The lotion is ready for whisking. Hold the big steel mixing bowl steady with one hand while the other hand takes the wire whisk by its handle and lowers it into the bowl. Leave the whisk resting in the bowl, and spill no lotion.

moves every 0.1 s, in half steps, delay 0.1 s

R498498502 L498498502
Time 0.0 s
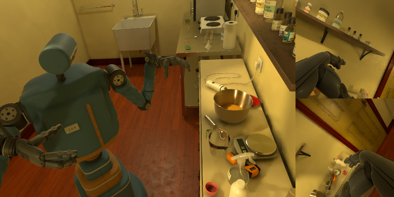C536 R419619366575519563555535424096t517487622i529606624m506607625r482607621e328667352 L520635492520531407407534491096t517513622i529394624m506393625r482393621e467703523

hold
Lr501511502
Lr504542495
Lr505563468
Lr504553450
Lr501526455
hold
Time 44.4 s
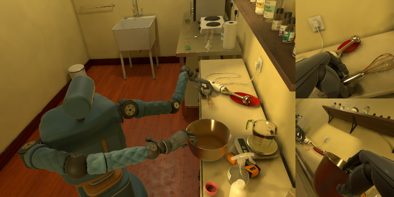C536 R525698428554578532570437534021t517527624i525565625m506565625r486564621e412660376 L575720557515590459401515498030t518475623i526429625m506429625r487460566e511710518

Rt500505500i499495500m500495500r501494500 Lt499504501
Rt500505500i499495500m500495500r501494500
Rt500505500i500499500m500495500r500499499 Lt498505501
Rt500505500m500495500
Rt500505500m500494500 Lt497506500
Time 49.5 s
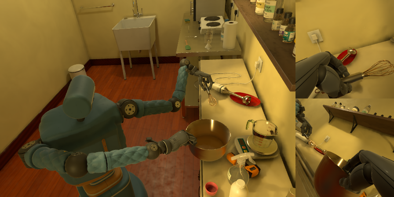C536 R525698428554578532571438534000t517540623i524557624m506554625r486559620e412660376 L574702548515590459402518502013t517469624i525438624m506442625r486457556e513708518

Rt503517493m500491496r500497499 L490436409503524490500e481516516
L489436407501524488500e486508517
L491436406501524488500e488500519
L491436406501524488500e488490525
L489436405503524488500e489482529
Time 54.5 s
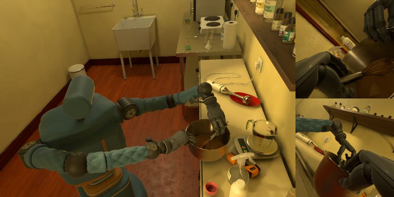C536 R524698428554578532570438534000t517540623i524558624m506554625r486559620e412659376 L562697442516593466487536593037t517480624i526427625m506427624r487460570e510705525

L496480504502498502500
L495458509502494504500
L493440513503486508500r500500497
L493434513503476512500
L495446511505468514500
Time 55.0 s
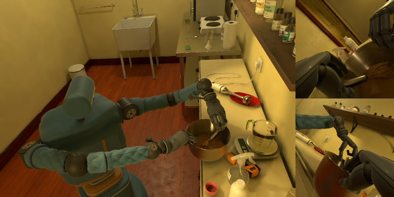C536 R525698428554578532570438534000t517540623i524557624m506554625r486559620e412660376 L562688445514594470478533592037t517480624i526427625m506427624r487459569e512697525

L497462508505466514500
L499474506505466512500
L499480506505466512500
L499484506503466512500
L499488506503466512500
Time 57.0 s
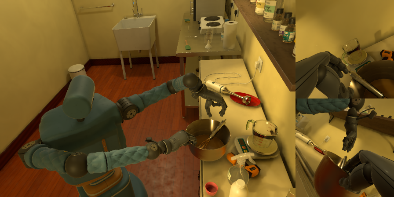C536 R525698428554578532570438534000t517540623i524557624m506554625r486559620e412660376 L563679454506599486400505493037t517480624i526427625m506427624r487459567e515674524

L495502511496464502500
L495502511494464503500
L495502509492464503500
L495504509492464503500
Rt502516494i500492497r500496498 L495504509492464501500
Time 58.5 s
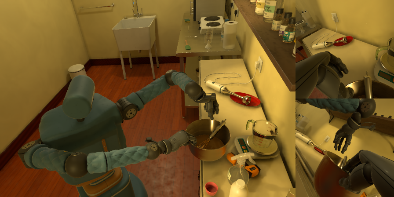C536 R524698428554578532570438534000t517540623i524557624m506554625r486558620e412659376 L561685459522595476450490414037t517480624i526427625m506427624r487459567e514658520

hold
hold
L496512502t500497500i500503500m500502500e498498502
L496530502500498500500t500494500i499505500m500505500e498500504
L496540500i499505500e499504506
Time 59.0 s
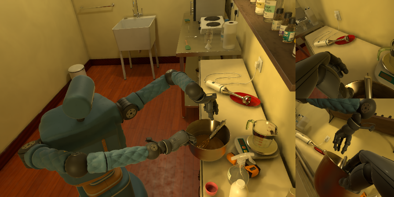C536 R524698428554578532570438534000t517540623i524557624m506554625r486558620e412659376 L561688460522595476452489413034t517479624i526428625m506428624r487459567e514658521

Rm500490494r500498499 L496544500t500495500i499505500m500505500e500506502
L496536500t500495500i499506500m500505500e500506502
L496526502t499495500i499506500m500505500e500500500
L496510502t499495500i499506500m500505500
L496500502t500495500i499506500m500505500
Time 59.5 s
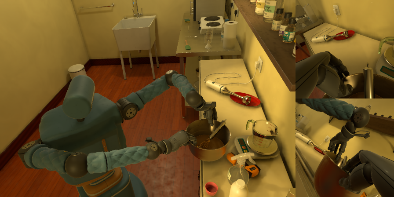C536 R525698428554578532570438534000t517540623i524557624m506554625r486559620e412659376 L561698459522595476452489413018t517470624i525437625m506436624r487459567e514660522

Lt500495500i499506500m500505500
Lt500495500i499506500m500505500
Lt500494500i499506500m500505500
Lt500498500i499506500m500505500
Lt500500499m500505500
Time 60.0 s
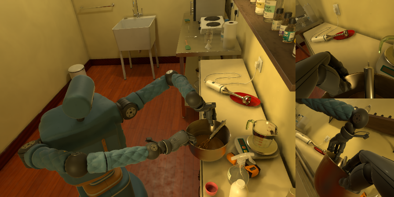C536 R524698428554578532570438534000t517540623i524557624m506554625r486559620e412659376 L561698459522595476452489413004t517465624i524445625m506443625r487459567e514660522

Lt500500499i500503499m500505500
Lt501487496i499506497m500503498r500500498
Lt503473490i499512494m500508494r500500497
Lt505463482i499517491m500512491
Li499518491m500512492r500500497
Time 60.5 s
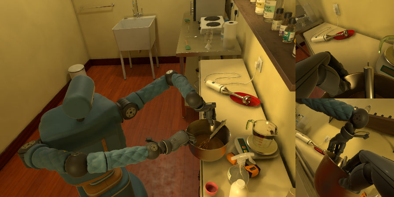C536 R525698428554578532570438534000t517540623i524557624m506554625r486559620e412659376 L561698459522595476452489413000t516462623i524449624m506448623r487459565e514660522

Rt501508497i500496498m500495497r500499500 Lr500500497
Rt500499500i500499500m500499500r500499500 Li498519491r500500497
Ri500501500m500501500r500501500 Lm500512493r500500497
Rt500498500i500501500m500501500r500502500 Lr500500497
Rt500498500i500502500m500502499r500502500
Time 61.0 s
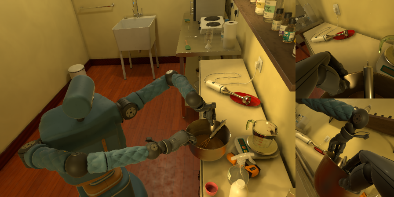C536 R525698428554578532570438534002t517539623i525559625m506556626r486560621e412660376 L561698459522595476452489413000t516461623i524449625m506448623r487459561e514660522

Rt500497500i500502500m500502499r500503500 Lr500499497
Rt500491500i501509499m500511499r499509500
Rt500486500i501514499m500516499r499515500
Rt500482500i502518500m500519499 Lt506467483r500499499
Rt500485500i501512501m500513500r499512500
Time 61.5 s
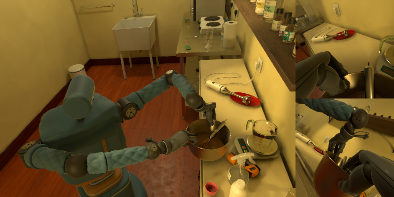C536 R525698428554578532570437534025t517528623i526571624m506569624r485572621e412660376 L561698460522595476452490413000t516461623i524448625m506448623r487458557e514660522

Ri500504500m500506500r500505500
Ri500499500r500502500
Rr500498500
hold
Rr500499500
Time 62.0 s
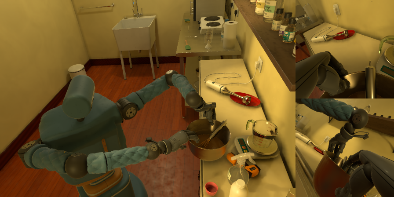C536 R525698428554578532570437534045t517516623i526577624m506578624r485578621e412660376 L561698460522595476452489413000t516461623i524448625m506448623r486458557e514660522

hold
hold
hold
hold
hold
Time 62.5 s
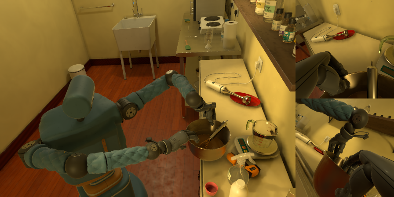C536 R525698428554578532570437534045t517516623i526577624m506578624r485578621e412660376 L561698459522595476452489413000t516461623i524448625m506448623r486458557e514660522

hold
hold
R492488499 Lt507467483i498521490m500512493
R484470495
R469454487500502500500
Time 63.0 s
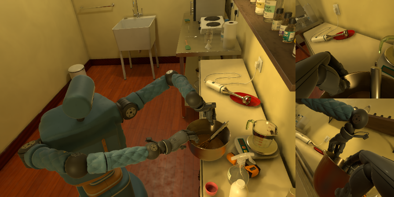C536 R524697428554578532570437534045t517516623i526577624m506578624r485578621e411658375 L561698459522595476452489413000t516461623i524448625m506448623r486458557e514660522

R450442478500506500500
R435440468500510500500 L498496504
R424446465500512500500e443500423 L501496512e498500502
R416456463500512500500e439520421 L508494521e495500507
R414464460500512500500e435514430 L513494531e491500515
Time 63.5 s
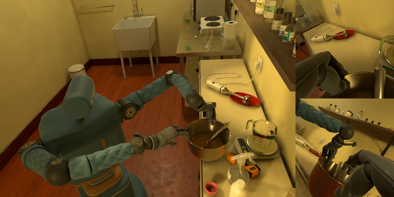C536 R509682420557578527573437527045t517516623i526577624m506578624r485578621e396655357 L561698461522595476452489413000t516461623i524449625m506448623r486458557e513661523

R412466460500512500500 L518494541e486492519
R412470460500514500500 L522494546e478476522
R412472458500514500500 L525496550e474464520
R412472458500514502500 L527494552e474464518
R412472458500514502500 L527494554
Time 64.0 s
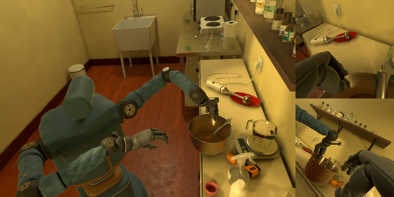C536 R485674407561577520575436517045t517516623i526577624m506578624r485578621e376654342 L568698471522595476452489413000t516461623i524449625m506448623r486458557e506654530

R414474458500514502500 L529496552
R420476457500514500500 L529494550
R428478462500512500500 L529494552
R447484475500508502500e443480493 L531494549
R475492488e472484501 L530494547t508466482m500511494
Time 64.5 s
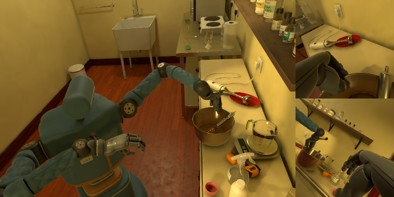C536 R466668397563577512577436508045t517516623i526577624m506578624r485578621e358652337 L576698483522595476452489413000t516461623i524449625m506448623r486458557e502652534

Re496494500 L532496545
L532494545
R498498502 L532494547
L532494547
L532496545
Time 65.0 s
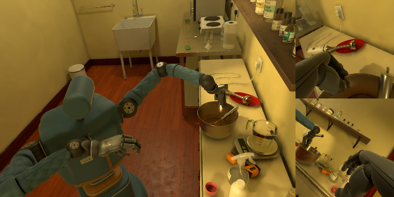C536 R463668395562578512577437507045t517516623i526577624m506578624r485578621e354650337 L585698496522595476452489413000t516461623i524449625m506447623r486458557e501652535

L532496543
L534496543
L536496545
L536494545
L536494543
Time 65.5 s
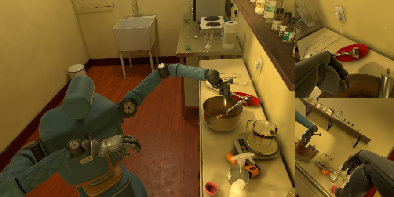C536 R463668395562578512578437507045t517516623i526577624m506578624r485578621e354650337 L597698509522595476452489413000t516461623i524450625m506447623r486458557e503655534

L536494539
L536494539
L532494537
L527496532
L520494524502498498500
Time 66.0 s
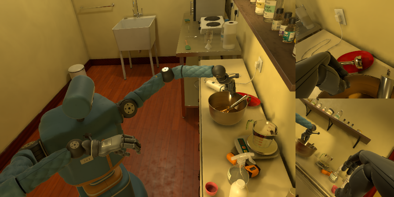C536 R463668395562578512578437507045t517516623i526577624m506578624r485578621e354650337 L607698519521595476452489413000t516461623i524450625m506447623r486458557e509661530

L514494517
L507496511
hold
hold
hold
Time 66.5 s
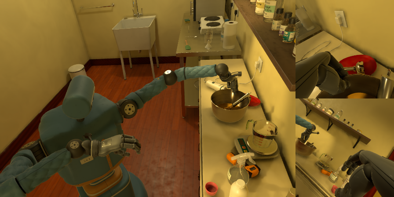C536 R463668395562578512578437507045t517516623i526577624m506578624r485578621e354650337 L611698522522595477453490413000t516461623i524450625m506447624r486458557e511663528

L494496501
hold
Lt509466482
hold
hold
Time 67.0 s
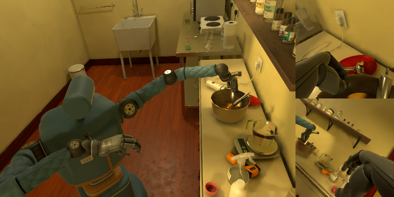C536 R463668395562578512578437507045t517516623i526577624m506578624r485578621e354650337 L611698522522595477453490412000t516461623i524449625m506447624r486458557e511663528

R498496496 L492494499
hold
L494496499
R496498500
hold
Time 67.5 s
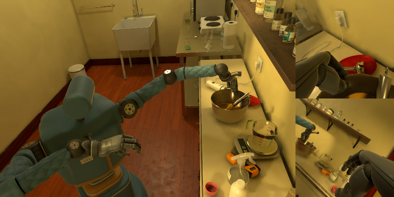C536 R463668395562578512578437507045t517516623i526577624m506578624r485578621e354650337 L610698522522595477453490412000t516461623i524449625m506447624r486458557e510662528

Lt507474488i499515492m500510495
Lt502491497i500505498m500503499
Lt500501500i500499500m500499500
Lt500501500i500499500m500499500
L494496501t500502500i500499500m500499500
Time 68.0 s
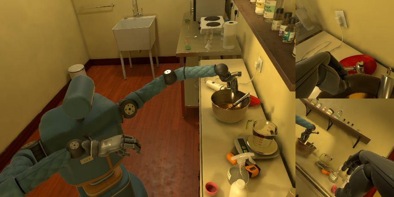C536 R463668395562578512578437507045t517516623i526577624m506578624r485578621e354650337 L610698522522595477453490413000t516462623i524448625m506446624r486458557e510662528

Lt500502500i500498500m500498500
Lt501505500i501491501m500494500r500501501
Lt501510500i502483500m500487500r500501505
Lt501515500i502484500m500484500r500502506
Lt500514500i501486499m500485500r500502506
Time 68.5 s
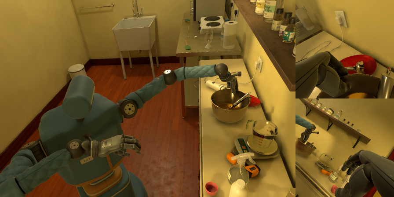C536 R463668395562578512578437507045t517516623i526577624m506578624r485578621e354650337 L610698522522595477453490412017t516470623i525436626m506436624r487459560e510662528

Lm500492500r500501505
hold
Lr500500502
Lr500500501
hold
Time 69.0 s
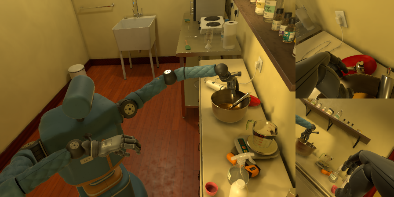C536 R463668395562578512578437507045t517516623i526577624m506578624r485578621e354650337 L610698522522595477453490412040t516481623i526425625m506425624r487460566e510662528

Lt501500500
hold
hold
hold
hold
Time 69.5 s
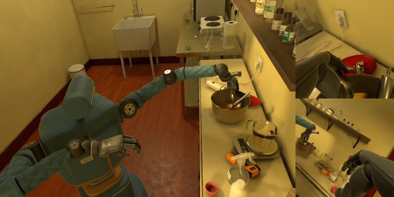C536 R463668395562578512578437507045t517516623i526577624m506578624r485578621e354650337 L610698522522595477453490412040t517482623i526425625m506425624r487460566e510662528

hold
hold
L496492500
L496476502
L494454501500502498500
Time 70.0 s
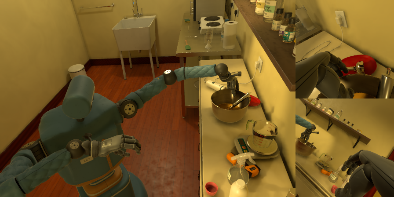C536 R463668395562578512578437507045t517516623i526577624m506578624r485578621e354650337 L610697522522595477453490412040t517482623i526425625m506425624r487460566e510662528

L489430491504508496500
L484414479509516493500
L478424460515522489500
L475444446517526486500e476474518
R498498500 L474464438517526486500
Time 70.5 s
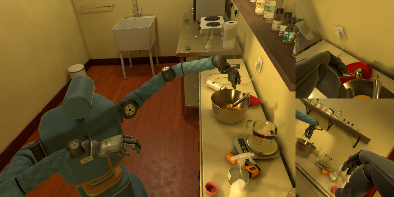C536 R463668395562578512578437507045t517516623i526577624m506578624r485578621e354650337 L607679516526595482441500419040t517482623i526425625m506425624r487460566e507655530

L472476432517528486500
L473484424517528484500
L477488422517528484500
L480490417519528486500
L482494413519528486500
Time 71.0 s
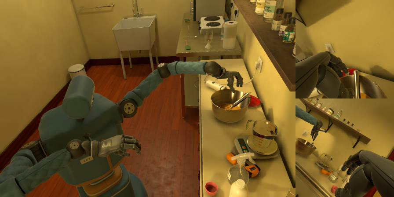C536 R463668395562578512578437507045t517516623i526577624m506578624r485578621e354650337 L602674496535593490424522439040t517482623i526425625m506425624r487460566e503652532

L484498409517528486500
L485498407517528486500e518498476
L487500405517528486500e521498470
L491502402517528486500e525498464
L495508400517528486500e526494457
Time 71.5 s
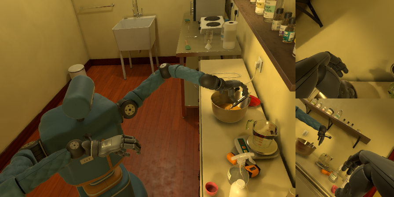C536 R463668395562578512578437507045t517516623i526577624m506578624r485578621e354650337 L599675470545589496415541466040t517482623i526425625m506425624r487460566e508651526

L497508400517528484500e524482450
L499510400517528484500e521474442
L503512401517528486500e520470434
L506512411515524487500
L505510425511520489500
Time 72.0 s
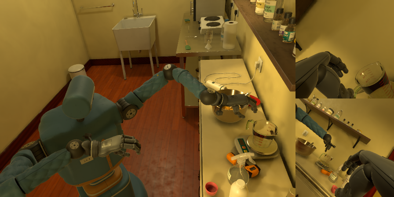C536 R463668395562578512578437507045t517516623i526577624m506578624r485578621e354650337 L600678445555584497416554494040t517482623i526425625m506425624r487460566e512646514

L502504458505512493500
L499498486502506498500
hold
hold
hold
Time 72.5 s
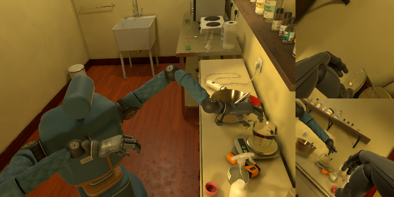C536 R463668395562578512578437507045t517516623i526577624m506578624r485578621e354650337 L601680434558581496419559505040t517482623i526425625m506425624r487460566e514643507

hold
L498496504
L499496506
hold
hold
